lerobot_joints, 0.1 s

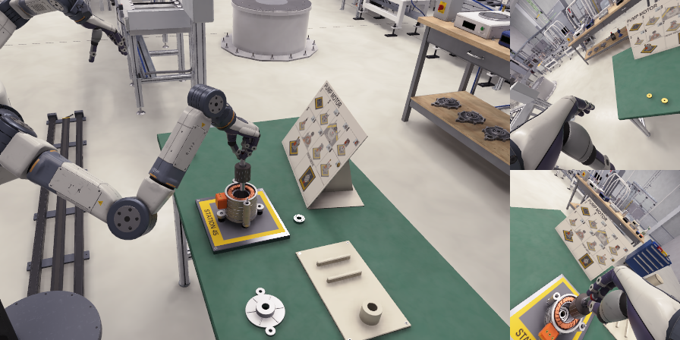R joints 41 56 3 96 49 -99 11, 552 -510 1099, 4 0 -100, 98 -19 4, 0, tips 14 41 123, 25 60 128, 5 48 123, -10 43 56, -22 42 51. L joints 116 34 -79 110 83 -98 74, 496 85 1225, 0 0 -100, -100 0 0, 96, tips 15 12 123, 21 -106 124, 4 -106 125, -13 -107 122, -28 -104 102. Torso joints 693. Camera -127 -1220 1714, 60 58 -56, 71 -70 4
{"right_j1.pos": 41.5, "right_j2.pos": 55.7, "right_j3.pos": 2.5, "right_j4.pos": 96.0, "right_j5.pos": 49.5, "right_j6.pos": -98.6, "right_j7.pos": 11.0, "right_grip.pos": 0, "right_thumb_x.pos": 14.5, "right_thumb_y.pos": 40.7, "right_thumb_z.pos": 123.4, "right_index_x.pos": 25.3, "right_index_y.pos": 60.3, "right_index_z.pos": 127.6, "right_middle_x.pos": 5.4, "right_middle_y.pos": 47.6, "right_middle_z.pos": 122.7, "right_ring_x.pos": -10.1, "right_ring_y.pos": 43.4, "right_ring_z.pos": 55.6, "right_little_x.pos": -21.8, "right_little_y.pos": 41.5, "right_little_z.pos": 50.8, "left_j1.pos": 116.0, "left_j2.pos": 34.3, "left_j3.pos": -78.9, "left_j4.pos": 109.8, "left_j5.pos": 83.1, "left_j6.pos": -97.6, "left_j7.pos": 74.2, "left_grip.pos": 100, "left_thumb_x.pos": 15.1, "left_thumb_y.pos": 12.0, "left_thumb_z.pos": 123.1, "left_index_x.pos": 21.1, "left_index_y.pos": -105.7, "left_index_z.pos": 124.2, "left_middle_x.pos": 4.0, "left_middle_y.pos": -106.2, "left_middle_z.pos": 125.3, "left_ring_x.pos": -12.5, "left_ring_y.pos": -106.9, "left_ring_z.pos": 121.5, "left_little_x.pos": -28.1, "left_little_y.pos": -104.4, "left_little_z.pos": 102.2, "t1.pos": 693.5}

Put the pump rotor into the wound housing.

{"right_j1.pos": 36.6, "right_j2.pos": 55.2, "right_j3.pos": 8.2, "right_j4.pos": 96.5, "right_j5.pos": 52.1, "right_j6.pos": -96.4, "right_j7.pos": 11.4, "right_grip.pos": 0, "right_thumb_x.pos": 17.0, "right_thumb_y.pos": 58.8, "right_thumb_z.pos": 115.4, "right_index_x.pos": 20.5, "right_index_y.pos": 41.1, "right_index_z.pos": 120.6, "right_middle_x.pos": 5.4, "right_middle_y.pos": 44.0, "right_middle_z.pos": 120.7, "right_ring_x.pos": -10.2, "right_ring_y.pos": 43.7, "right_ring_z.pos": 55.3, "right_little_x.pos": -21.3, "right_little_y.pos": 41.1, "right_little_z.pos": 51.4, "left_j1.pos": 116.0, "left_j2.pos": 34.4, "left_j3.pos": -78.8, "left_j4.pos": 110.0, "left_j5.pos": 83.1, "left_j6.pos": -97.7, "left_j7.pos": 74.3, "left_grip.pos": 100, "left_thumb_x.pos": 15.1, "left_thumb_y.pos": 12.0, "left_thumb_z.pos": 123.1, "left_index_x.pos": 21.1, "left_index_y.pos": -105.7, "left_index_z.pos": 124.2, "left_middle_x.pos": 4.0, "left_middle_y.pos": -106.2, "left_middle_z.pos": 125.3, "left_ring_x.pos": -12.5, "left_ring_y.pos": -106.9, "left_ring_z.pos": 121.5, "left_little_x.pos": -28.1, "left_little_y.pos": -104.4, "left_little_z.pos": 102.2, "t1.pos": 693.7}
